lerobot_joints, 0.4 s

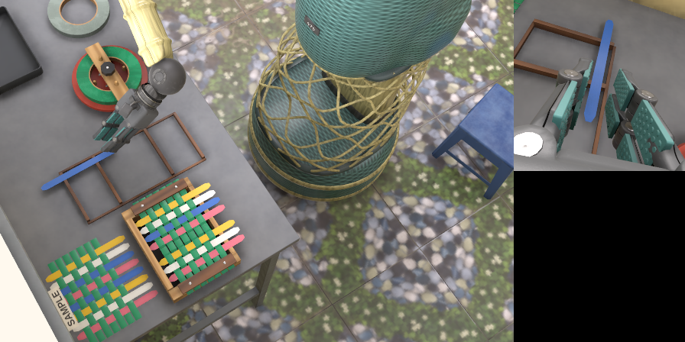R joints 110 33 66 116 45 71 101, 814 -46 82, 78 -3 -62, -7 -100 -3, 27. Torso joints 486. Base. Camera 1064 709 1684, -29 -27 -92, -79 61 7
{"j1.pos": 109.7, "j2.pos": 32.9, "j3.pos": 66.0, "j4.pos": 116.1, "j5.pos": 45.0, "j6.pos": 71.4, "j7.pos": 101.3, "grip.pos": 24, "t1.pos": 486.2, "forward.pos": 0.0, "left.pos": 0.0, "turn_left.pos": 0.0}

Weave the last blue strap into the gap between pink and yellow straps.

{"j1.pos": 108.4, "j2.pos": 32.9, "j3.pos": 65.9, "j4.pos": 115.6, "j5.pos": 43.7, "j6.pos": 71.4, "j7.pos": 101.6, "grip.pos": 24, "t1.pos": 486.1, "forward.pos": -0.1, "left.pos": 0.0, "turn_left.pos": 0.0}
